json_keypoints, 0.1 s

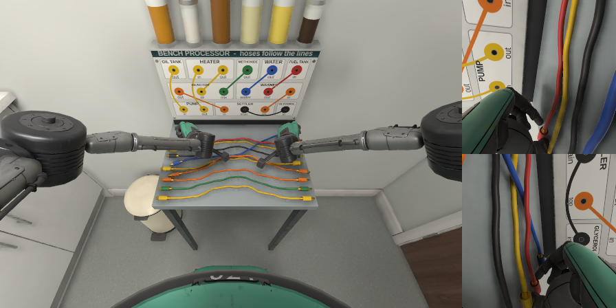R 586 -244 11, 26 -67 -70, 96 28 9, 9, tips 11 30 123, 15 64 125, 7 43 74, -10 40 66, -21 39 60. L 577 193 11, 12 70 -70, -99 8 -9, 9, tips 12 -30 124, 15 -64 125, 7 -43 74, -10 -40 66, -22 -39 59. Base. Head 0 50. Camera 100 0 579, 60 0 -80, 0 -100 0
{"right": {"points": [554.7, -164.1, 94.9, 571.7, -247.9, 9.5, 599.4, -239.9, 12.0], "thumb": [11.0, 29.8, 123.3], "index": [15.0, 64.4, 125.3], "middle": [6.5, 43.0, 74.0], "ring": [-10.0, 40.4, 66.1], "little": [-21.5, 39.0, 59.7]}, "left": {"points": [563.4, 108.4, 95.7, 563.0, 193.8, 10.2, 591.9, 191.5, 12.7], "thumb": [11.5, -29.7, 123.8], "index": [15.1, -64.2, 125.0], "middle": [6.6, -43.5, 74.0], "ring": [-10.1, -40.4, 66.1], "little": [-21.7, -38.7, 59.2]}, "base": [0.0, 0.0, 0.000], "head": [0.002, 0.873]}

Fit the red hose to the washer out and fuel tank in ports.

{"right": {"points": [554.6, -165.1, 91.2, 574.1, -247.9, 5.7, 596.9, -241.3, 7.8], "thumb": [15.4, 33.0, 124.5], "index": [16.0, 60.5, 125.2], "middle": [6.4, 43.2, 73.5], "ring": [-10.0, 40.4, 65.8], "little": [-21.1, 39.3, 59.1]}, "left": {"points": [563.7, 109.8, 92.3, 565.8, 194.9, 6.8, 589.7, 192.9, 8.8], "thumb": [15.4, -33.8, 124.3], "index": [15.6, -60.1, 125.6], "middle": [6.2, -42.9, 73.4], "ring": [-10.1, -40.5, 65.9], "little": [-21.4, -38.7, 59.2]}}
